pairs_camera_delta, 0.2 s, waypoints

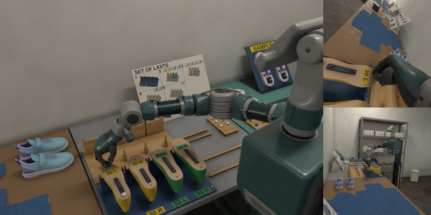R -196 206 1079, 3 85 53, -98 13 -15, 0, tips 16 46 123, 24 53 125, 6 52 125, -10 42 57, -22 42 52. Base. Camera 880, -3 -84 -53

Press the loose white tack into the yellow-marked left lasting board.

position x=+0 y=-15 z=-7 rotation rx=+0.1 ry=+0.1 rz=-0.1 thumb thumb_x=+1 thumb_y=+8 thumb_z=-4 index index_x=-1 index_y=-5 index_z=-2 middle middle_x=+0 middle_y=-4 middle_z=-2 ring ring_x=-1 ring_y=+1 ring_z=-1 little little_x=+0 little_y=+0 little_z=+0 | base forward=+0 left=+0 turn_left=+0.0
